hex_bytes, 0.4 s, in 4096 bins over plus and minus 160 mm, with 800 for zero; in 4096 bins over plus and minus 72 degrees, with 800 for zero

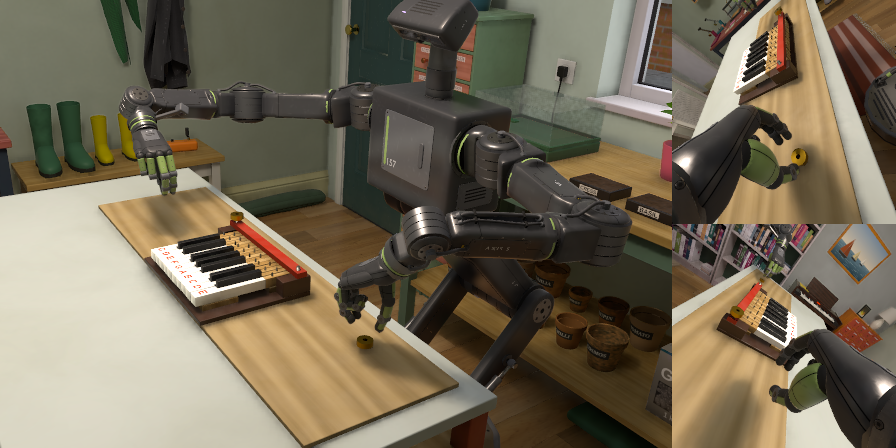R -361 557 1465, 15 96 -23, 45 -27 -85, 30, tips 15 24 124, 24 69 125, 6 69 125, -10 41 66, -22 39 60. L 74 612 1019, 0 100 0, 80 0 -60, 36, tips 15 -21 125, 24 -72 126, 6 -72 125, -10 -41 66, -21 -39 60. Base. Camera 675, 1 40 92, 100 -4 0

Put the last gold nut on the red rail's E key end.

7FD7FC802800800800B108008008008008008008008008008008008008008008007FB81286B8008008009F6800800800800800800800800800800800800800800800800800800
